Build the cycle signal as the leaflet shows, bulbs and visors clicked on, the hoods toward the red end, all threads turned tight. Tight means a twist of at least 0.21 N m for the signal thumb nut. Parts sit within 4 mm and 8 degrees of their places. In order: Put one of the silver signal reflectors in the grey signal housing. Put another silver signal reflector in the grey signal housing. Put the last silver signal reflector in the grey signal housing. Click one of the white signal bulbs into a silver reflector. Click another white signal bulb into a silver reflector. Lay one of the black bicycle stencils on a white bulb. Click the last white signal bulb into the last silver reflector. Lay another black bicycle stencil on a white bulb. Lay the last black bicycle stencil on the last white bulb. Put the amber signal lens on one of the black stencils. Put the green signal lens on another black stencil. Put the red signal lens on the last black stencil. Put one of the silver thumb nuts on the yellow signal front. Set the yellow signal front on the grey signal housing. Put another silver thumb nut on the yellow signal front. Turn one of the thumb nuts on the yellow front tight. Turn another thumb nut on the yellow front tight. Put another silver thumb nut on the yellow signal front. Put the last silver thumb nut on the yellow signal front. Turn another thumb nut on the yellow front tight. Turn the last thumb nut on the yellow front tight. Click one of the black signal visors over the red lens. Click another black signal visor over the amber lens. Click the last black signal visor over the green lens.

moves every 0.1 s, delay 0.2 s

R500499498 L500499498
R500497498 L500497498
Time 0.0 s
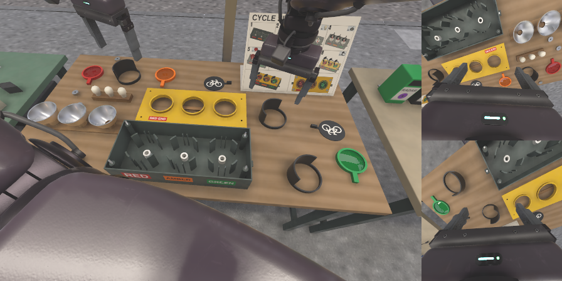C558 R540585339500600500412500548110e556493260 L441570363500600500413500548110e411492293

R501492499e499495503 L501492498e502493503
R501486499e499488503 L501486498e501486503
R500481498e499483503 L500480498e502481503
R500476497e498481501 L500475498e503479502
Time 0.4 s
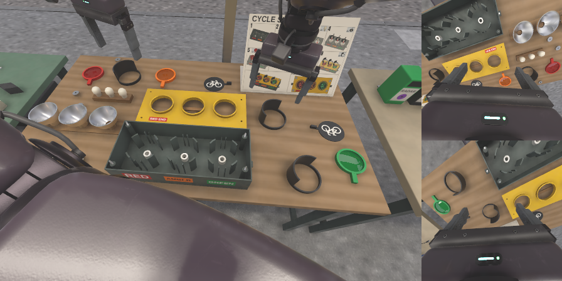C558 R540584339500600500412500548110e556493259 L441570363500600500412500548110e411492293

R501474498e498480501 L500474498e504478502
R501476498e498481502 L501476498e503479503
R500478499e499482503 L501478499e502480503
R500480499e499482503 L500480499e502480503
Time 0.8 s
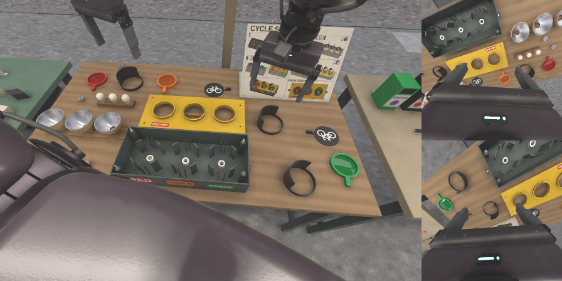C558 R540583339500600500412500548110e556493259 L441568363500600500412500548110e411492293

R501480499e499482503 L500480499e502480503
R501480498e499482503 L500480498e502480503
R500479498e499482502 L501479498e502480503
R500479498e499482502 L501479498e502480503
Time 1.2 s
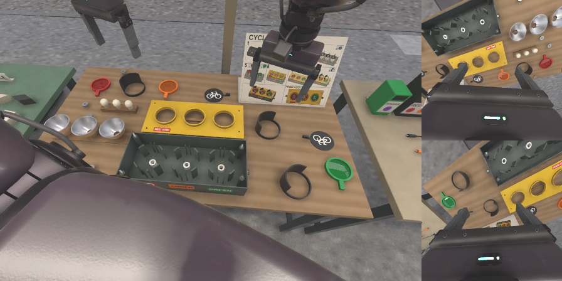C558 R540583339500600500412500548110e556493259 L441569363500600500412500548110e411492292

R500479498e499482502 L500478498e502480503
R501480498e499482503 L500479498e502480503
R501482498e499483503 L501481498e501481503
R501486498e500485505 L501486498e499483504
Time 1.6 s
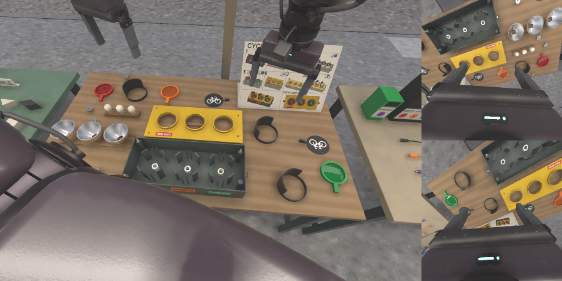C558 R540583339500600500412500548110e556493259 L441568363500600500412500548110e411491292

R500493498e500492505 L500493498e500490504
R500498498 L500498498e501498504
hold
hold
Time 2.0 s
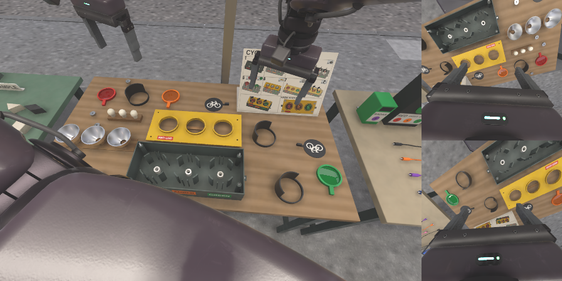C558 R540585339500600500412500548110e557493260 L441571363500600500412500548110e410492293

hold
L499500496
L493513487500504500500
L486528477500507500500
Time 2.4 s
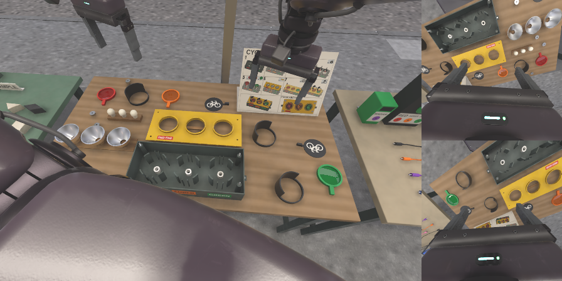C558 R540585339500600500412500548110e556493259 L441571363500600500412500548110e410492293

L481536470501509500500
L480539468501510500500e473519483
L480540467500510500500e479516483
L481540467500510501500e483513482
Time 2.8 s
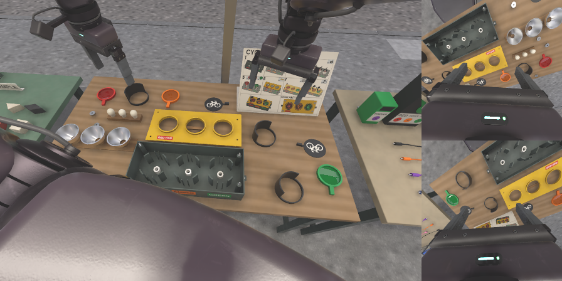C558 R540585339500600500412500548110e557493260 L433586351500600500420500559110e398501286

L481540467500510501500e487510482
L480540468500510500500e491506483
L479540468500510500500
L479540467500510501500
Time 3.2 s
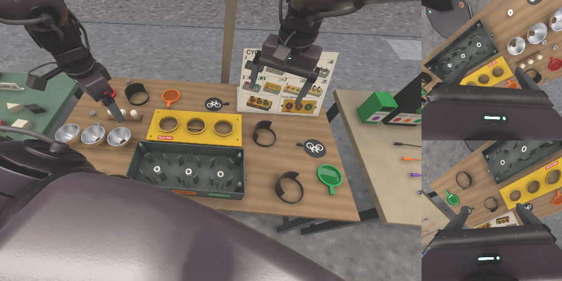C558 R541585339500600500412500548110e557493260 L424605338500600500430500571110e391505277

L479540467500510500500
L479540468500510500500
L478542473500512501500
L477542482500515501500
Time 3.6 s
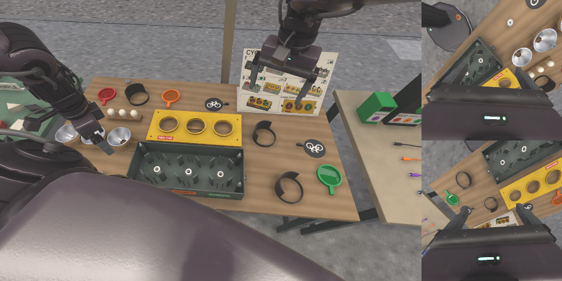C558 R540585339500600500412500548110e557493260 L414624325500600500442500582110e390506272

L478534507500519500500
L480524532500522500500
L485514547500522500500
L489506552500520500500
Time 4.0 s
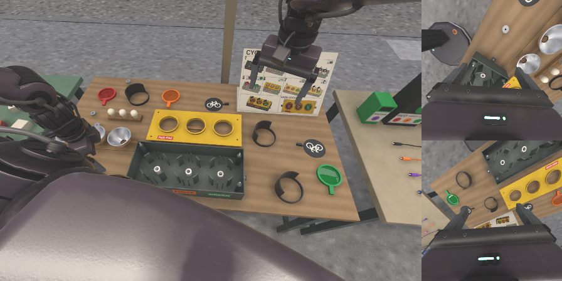C558 R541585339500600500412500548110e557494261 L405639328500600500468500595110e388513282

L491505553500518501500
L492508552501517501500
L493518546501516500500
L494529539501513500500
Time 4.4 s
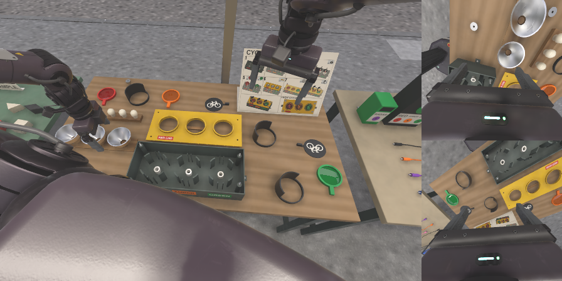C558 R541585339500600500412500548110e557493260 L400643352500600500497500600110e386526294

L496538522501507500500
L499538507500503501500
L500523500
hold
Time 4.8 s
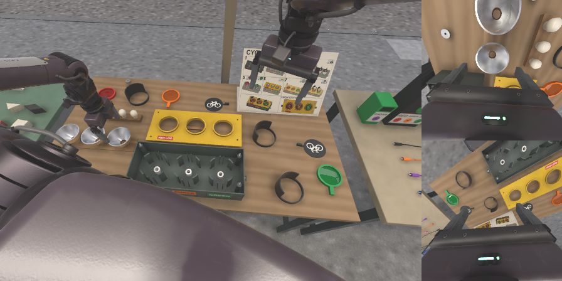C558 R541585339500600500412500548110e557493259 L399659363500600500510500600110e387547302

hold
L501498498501500500500
hold
hold
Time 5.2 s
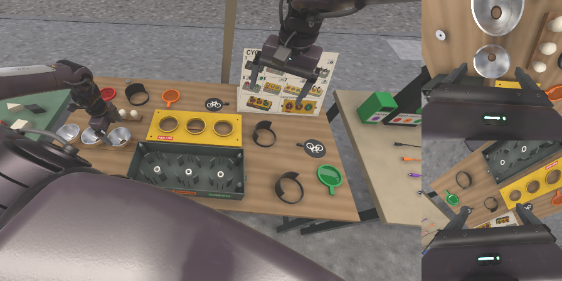C558 R541585339500600500412500548110e557493260 L399661363500600500510500600110e387548303

hold
hold
L501497497
hold
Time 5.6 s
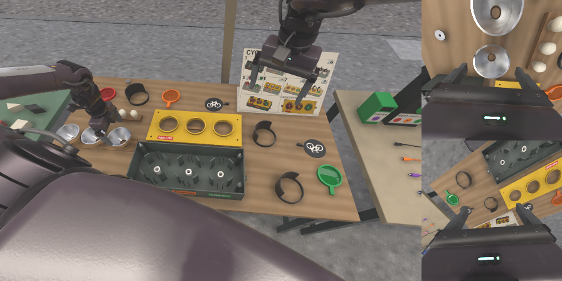C558 R541585339500600500412500548110e557493259 L399661363500600500510500600110e387548303

hold
L500498498
hold
hold
L501513498
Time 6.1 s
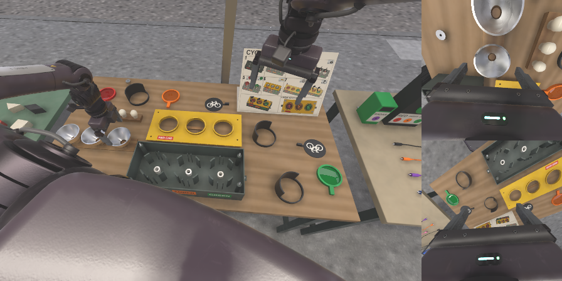C558 R541585339500600500412500548110e557493260 L399660363500600500510500600110e387547302

L502526498
L501526499
L500517500500500500500
L501507499
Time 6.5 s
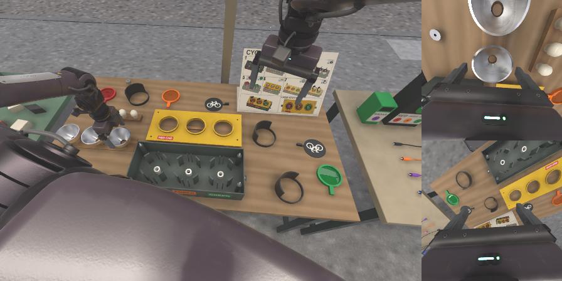C558 R541585339500600500412500548110e557493260 L399669363500600500510500600110e388555304

hold
L501498498
L500499497500500500485
L500499498
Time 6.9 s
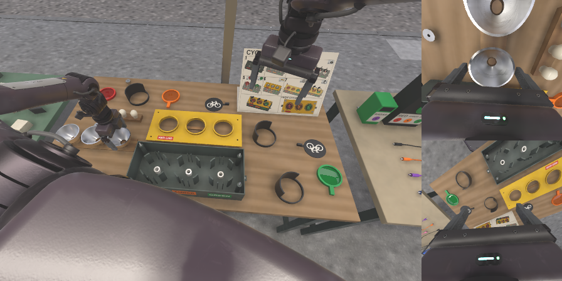C558 R541585339500600500412500548110e557493259 L399671363500600500510500600110e388557304

hold
hold
hold
hold
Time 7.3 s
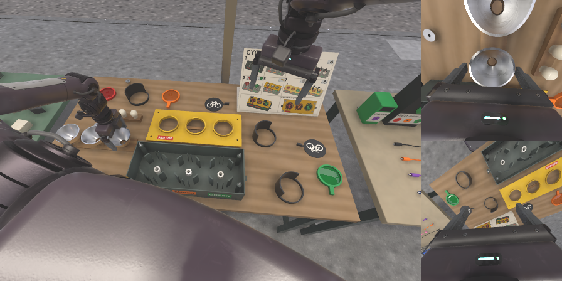C558 R541585339500600500412500548110e557493259 L399672363500600500510500600100e389557304

hold
L500498498500500500495
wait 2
R511512489500511500500 L501489498
R522526480500523500500 L501478498
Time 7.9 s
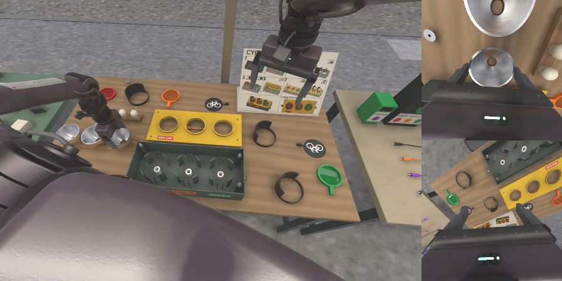C558 R541585339500600500412500548110e557493259 L399671363500600499510501600099e389557304

R528533474501528500500 L501464498
R531536472501531500500 L502453498
R531537472500532501500 L509448495500503500500
R529537473500531501500e538520500 L519451491500508500500
